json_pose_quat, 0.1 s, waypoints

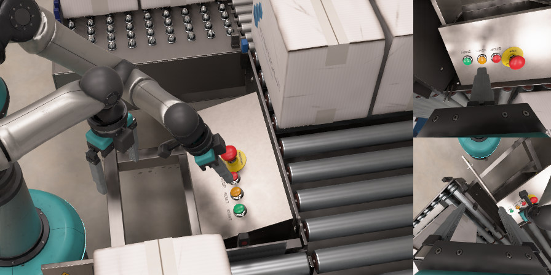R 397 59 936, 0 0 -100, 0 100 0, 80. L 484 297 715, 33 27 -91, -67 75 -2, 0. Camera 966 -435 1944, -37 51 -78, 81 58 -1
{"right": {"position": [0.397, 0.059, 0.936], "rotation": [0.001, 0.001, 1.000, 0.001], "gripper": 0.080}, "left": {"position": [0.484, 0.297, 0.715], "rotation": [0.206, -0.349, 0.911, 0.068], "gripper": 0.000}}

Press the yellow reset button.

{"left": {"position": [0.494, 0.305, 0.674], "rotation": [0.208, -0.349, 0.911, 0.070]}}
